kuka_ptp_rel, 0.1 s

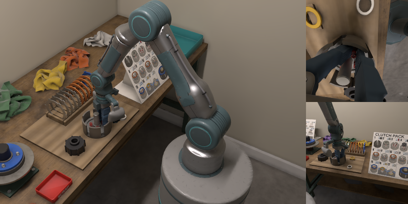R joints -13 33 118 0 28 -69, 490 106 49, 0 0 -100, -99 14 0, 12. Torso joints 167. Base. Camera -407 745 1108, 52 -55 -65, -69 -72 5

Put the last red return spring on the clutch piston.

PTP_REL {A1 -0.02, A2 0.06, A3 -0.09, A4 -0.02, A5 0.06, A6 0.04}
GRIP(8.9)
